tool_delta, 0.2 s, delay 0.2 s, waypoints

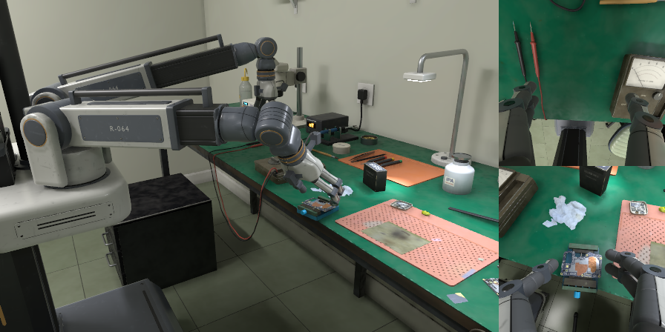R 145 360 795, 43 78 45, 75 -3 -67, 68, tips 0 -43 143, 12 42 144, -12 42 144. L 47 299 1221, 0 100 0, 48 0 -88, 126, tips 0 75 145, 12 -74 147, -12 -74 147. Camera 409, -1 34 94, 100 4 0

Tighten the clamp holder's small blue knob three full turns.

R493500490499500501501t500500500i500501500m500500500 L500500500500500500500
